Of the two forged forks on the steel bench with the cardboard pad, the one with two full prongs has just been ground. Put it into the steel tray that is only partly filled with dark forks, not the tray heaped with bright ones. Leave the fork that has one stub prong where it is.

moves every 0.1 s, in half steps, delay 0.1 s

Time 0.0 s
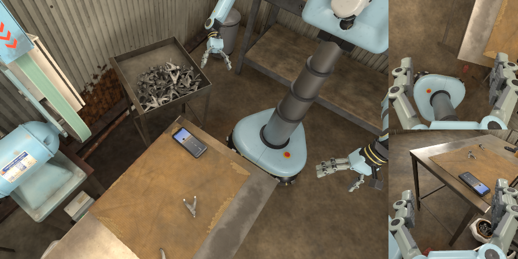C559 R535713463505523403403476489104e569641556 L624700325463591482411471534104e693675393

hold
E497490
E491465
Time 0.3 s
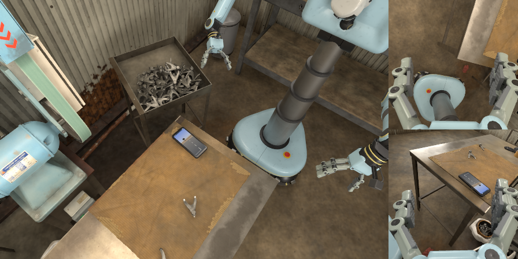C559 R535714463505523403403476489104e569641556 L624700325463591482411471534104e693675393

E484433
E478408
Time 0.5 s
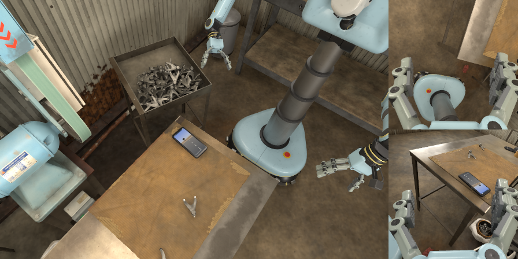C559 R535714463505523403403476489104e569641556 L624700325463591482411471534104e693675393

E476402
E479417
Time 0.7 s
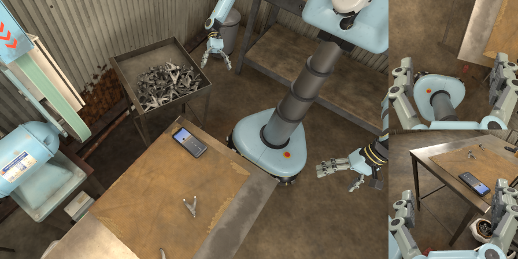C559 R535714463505523403403476489104e569641556 L624700325463591482411471534104e693675393

hold
hold
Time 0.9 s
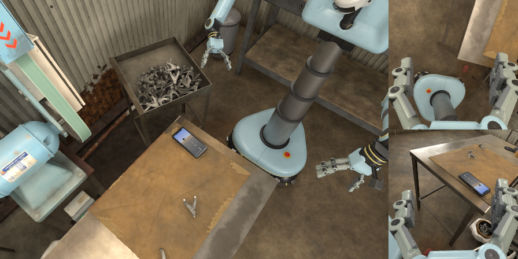C559 R535714463505523403403476489104e569641556 L624700325463591482411471534104e693675393

hold
hold
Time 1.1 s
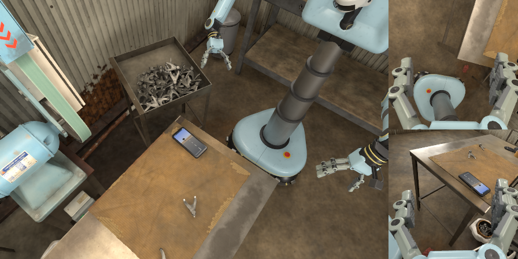C559 R535714463505523403403476489104e569641556 L624700325463591482411471534104e693675393

hold
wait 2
R497494477502500498500
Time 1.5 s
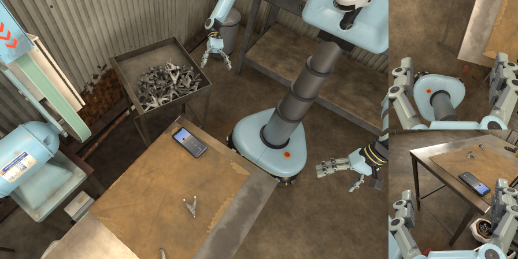C559 R535714463505523403403476489104e569641556 L624700325463591482411471534104e693675393

R493486452504502499495
R489478426504502499500
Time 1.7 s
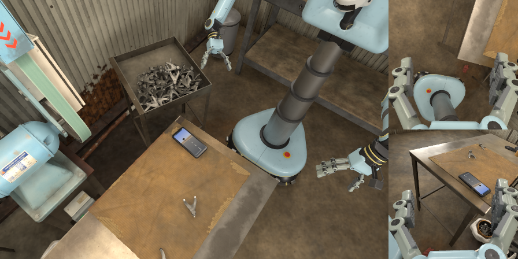C559 R535712459505524403403477489103e569642555 L624700325463591482411471534104e692675393

R487476411507502497493
R484472401507502495500
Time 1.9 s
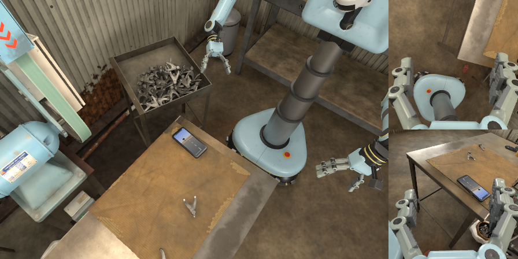C559 R534710449505526404403478489096e568644553 L624700325463591482411471534104e692675393

R483472396509502495496
R483470394509502495500
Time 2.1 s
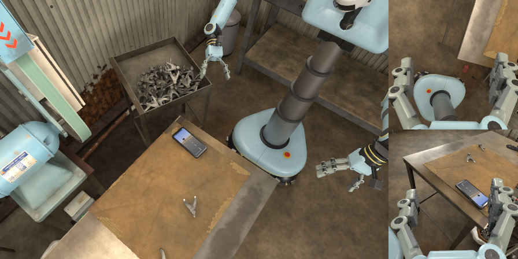C559 R532707438505529404403481489092e568649548 L624700325463591482411471534104e692675393

R482470392508504497497
R483470394508504497500
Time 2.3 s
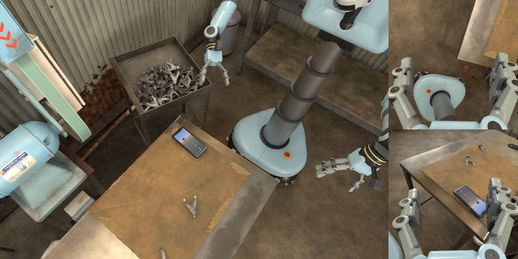C559 R530704427505532405402482489089e568655542 L624700325463591482411471534104e692675393

R483470394509502495497
R483470394509502495500
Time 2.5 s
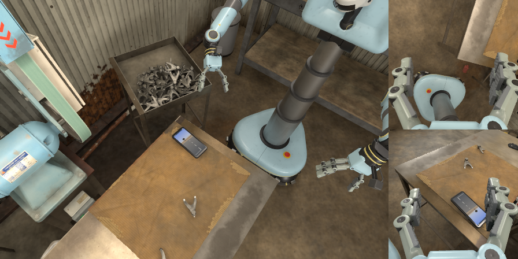C559 R528701416504534406402484490086e568661533 L624700325463591482411471534104e692675393

R483472394509504495496
R483472394509504495500
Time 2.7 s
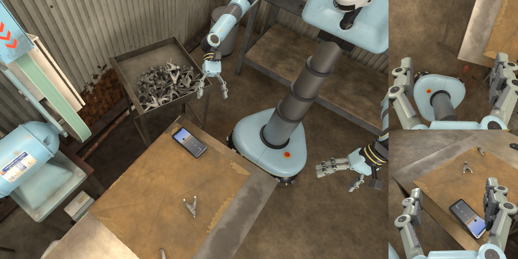C559 R526699405504537407401486490082e568667523 L624700325463591482411471534104e692675393

R485470395509502495497
R483470394509502495500
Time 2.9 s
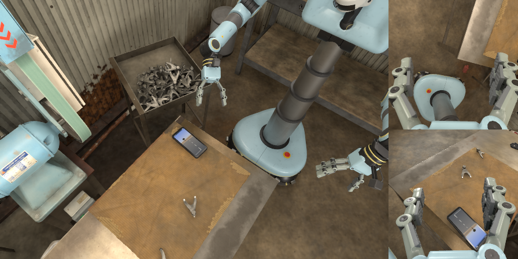C559 R525696394504539408401488491079e568671511 L624700325463591482411471534104e692675393

R485472397509504495496
R485472397508504497500
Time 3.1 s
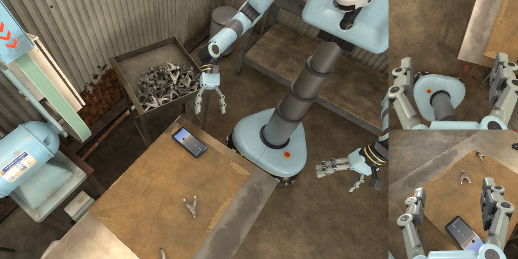C559 R523693383504542409401490491076e568673498 L624700325463591482411471534104e692675393

R485472395508504497497
R483472394508504497500
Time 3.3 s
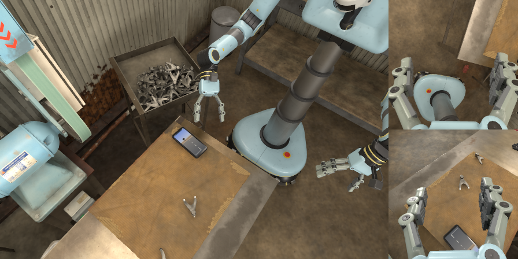C559 R521690371503544410401491492073e568673485 L624700325463591481411471534104e692675393

R485472395509504495496
R485470397509504495500
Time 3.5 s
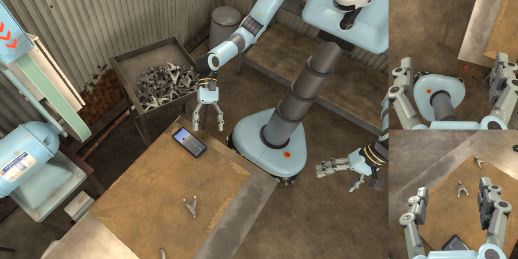C559 R519687360503547412400493493069e567671472 L624700325463591482411471534104e692675393

R485470397508504497497
R485472395508504497500
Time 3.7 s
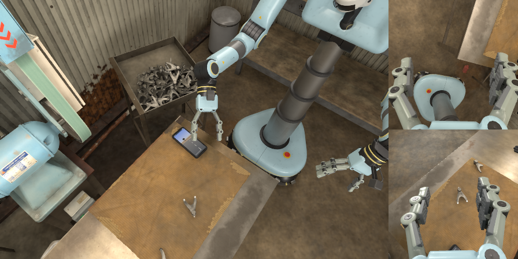C559 R518684349502549413400495494066e565666460 L624700325463591481411471534104e692675393

R485472395508504497497
R485470397507504497500
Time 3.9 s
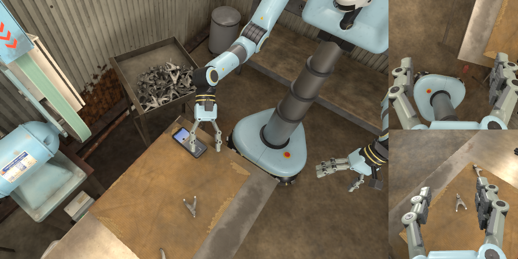C559 R516681338502552415400496495063e563660449 L624700325463591481411471534104e692675393

R485472399507504497497
R485474407507504497500
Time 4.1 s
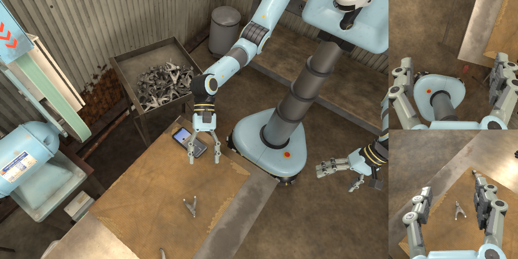C559 R514679327502554416400498496060e560650439 L624700325463591481411471534104e692675393

R488476417507504497500
R491482436507504497500
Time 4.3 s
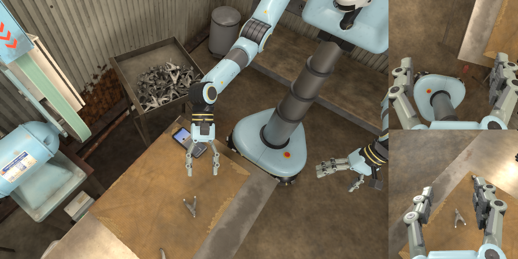C559 R513676318502555417400500497060e557639431 L624700325463591482411471534104e692675393

R492488456
R495494479
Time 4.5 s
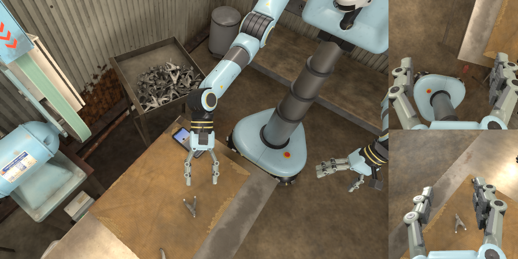C559 R512675312502557418400500498060e554628425 L624700325463591482411471534104e692675393

hold
hold
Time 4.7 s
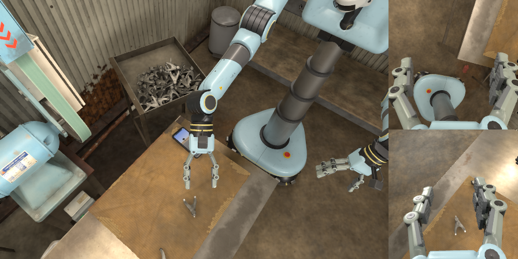C559 R512674312501557418400500498060e554625424 L624700325463591482411471534104e692675393

hold
hold
R500504500e500500498 L502504500
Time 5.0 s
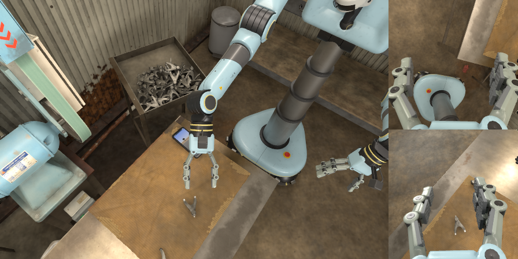C559 R512674312501557418400500499060e554625424 L624700325463591482411471534104e692675393

R500514500e500510498 L502512500e502512500
R500524500e500526500 L502522502e500524500
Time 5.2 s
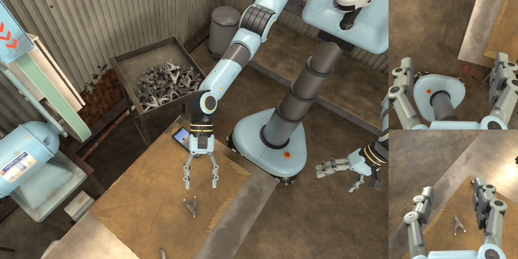C559 R512676312501557418400500499060e554626424 L624701325463591482411471534104e693676393

R500532500e502540500 L500530500e500534500
R500540500e502548500 L500540500e500540500
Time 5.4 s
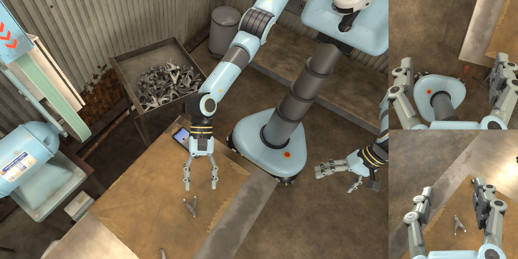C559 R512679312501557418400500499060e554630424 L624705325463591482411471534104e693679393

R502548500e500548500 L500548500e500544500
R502556502e498542498 L500554502e501546504
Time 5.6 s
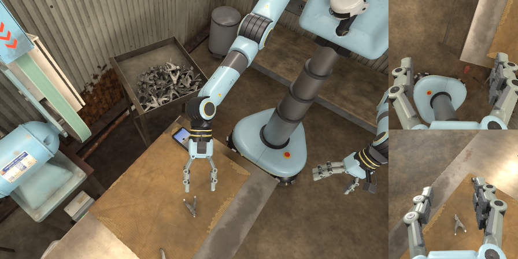C559 R512684312501557418400500499060e554635424 L624710325463591482411471534104e693684393

R500548502e498542498 L500548502e502542502
R498538502e500548500 L500540500e500540500
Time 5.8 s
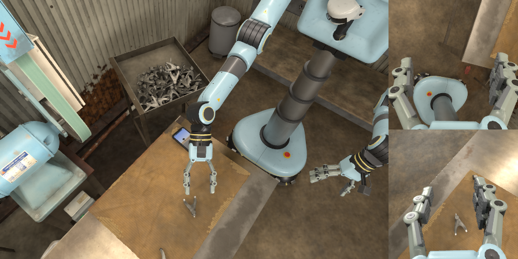C559 R512690312501557418400500498060e554639424 L624715325463591482411471534104e693688393

R500536500502500500500e502550500 L500536500e500540498
R502542500e502554500 L502540500e500544498
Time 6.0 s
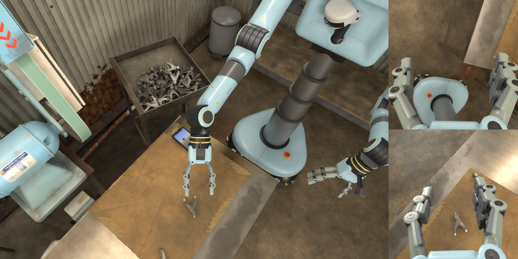C559 R512694312501557418400500499060e554645424 L624719325463591482411471534104e693692393

R502544500e502556500 L502544500e500544498
R500542500e502558502 L500542502e500544498
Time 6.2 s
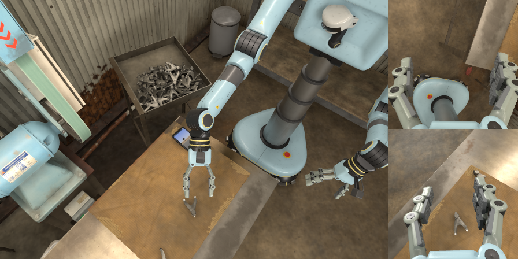C559 R512699312501558419400500498060e554651424 L624724325463591482411471534104e693697393

R500540500e502558502 L500542502e498544498
R500542500e502560502 L500540502e500544498
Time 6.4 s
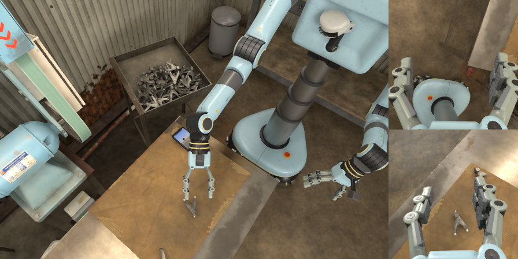C559 R512703312501558418400500498060e554656424 L624729325463591482411471534104e693702393

R500544500e502560502 L500542500e500544498
R500546500e502558502 L500544500e500546498
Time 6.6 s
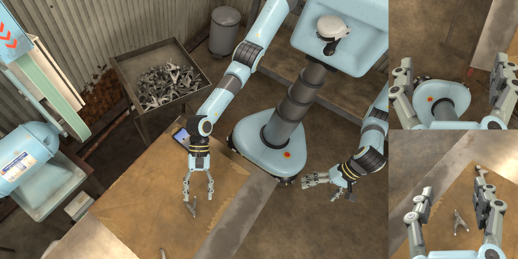C559 R512708312501558418400500498060e554663424 L624733325463591482411471534104e693707393

R500546500e502560502 L502546500e500546498
R500546502e502560502 L502546500e500546498
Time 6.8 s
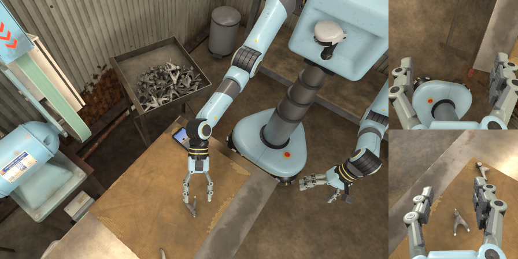C559 R512713312501558418400500498060e554669424 L624738325463591482411471534104e693711393

R500540502e502560502 L500542500e500544498
R500542500e502558502 L500542500e498544498
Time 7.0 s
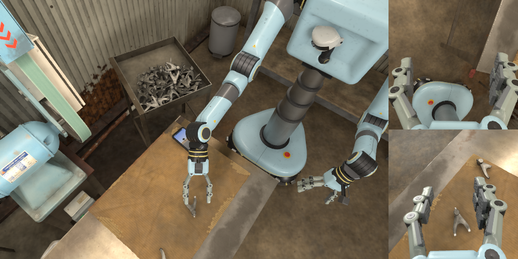C559 R512718312501558418400500498060e554675424 L624743325463591482411471534104e693716393

R502542500e502558500 L500542502e500546498
R502542500e502558500 L500542502e500544498
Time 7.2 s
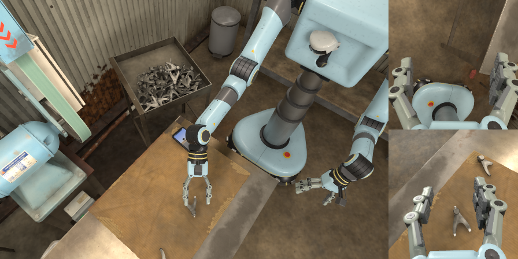C559 R512722312501558418400500498060e555681424 L624747325463591482411471534104e693721393

R500542500e500556500 L500542500e500544498
R500542500e500556500 L502542500e501544496
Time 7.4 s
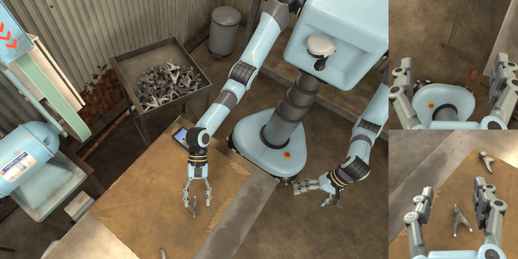C559 R512727312501558418400500498060e555687424 L624752325463591482411471534104e694726393

R500542500e502558500 L500542500e501544496
R500540500e502558500 L500542500e501544496
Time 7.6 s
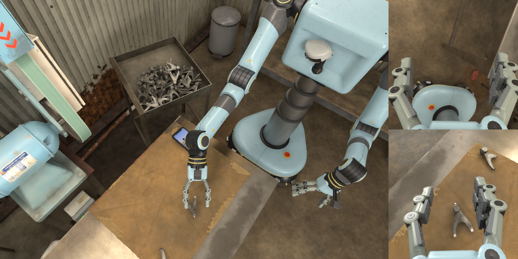C559 R512731312501558418400500498060e555693424 L624756325463591482411471534104e694730392

R500542502e502558500 L500542500e501544496
R500538500e502558500 L500538500e501544496
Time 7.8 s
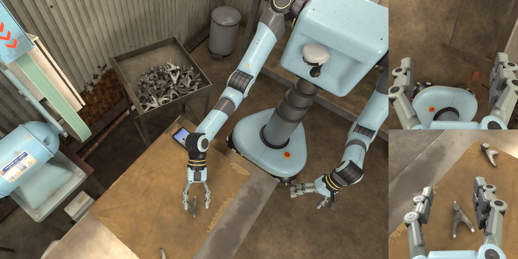C559 R512736312501558418400500498060e555699424 L624761325463591482411471534104e694735392

R500530500e502558500 L500530500e499544494
R500518500e502548500 L500522500e499536494
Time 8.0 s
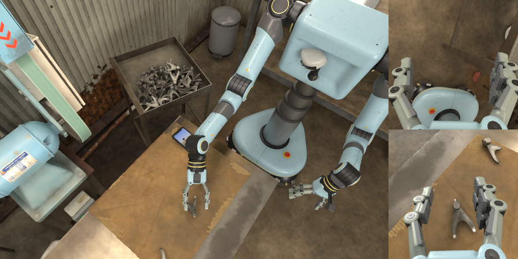C559 R512739312501558418400500499060e555705424 L624764325463591482411471534104e694740391

R500510500e502526500 L500512500e499520496
R500498500
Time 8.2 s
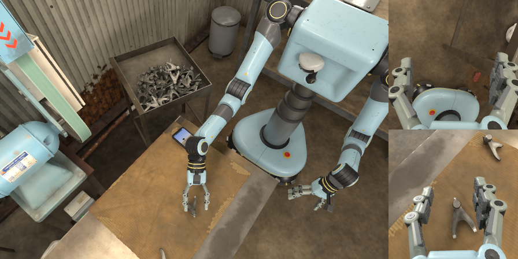C559 R512740312501558418400500499060e555709424 L624766325463591482411471534104e694742391

hold
hold
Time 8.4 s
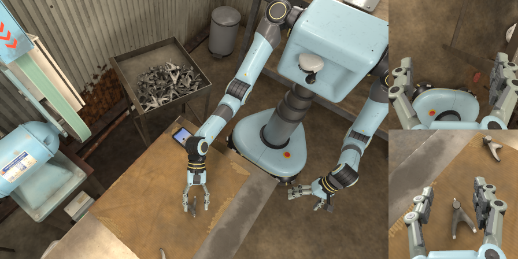C559 R512740312501558418400500498060e555709424 L624765325463591482411471534104e694742391

hold
hold
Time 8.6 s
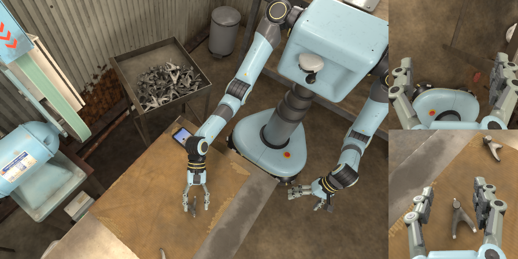C559 R512740312501558418400500498060e555709424 L624766325463591482411471534104e694742391

R500516500498500500497
R498532498498500500493
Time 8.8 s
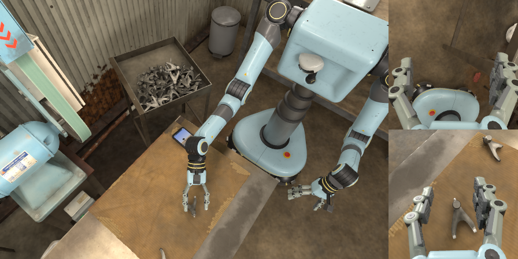C559 R512741312502557418400500498057e555709424 L624766325463591482411471534104e694742391

R495550495
R495558495
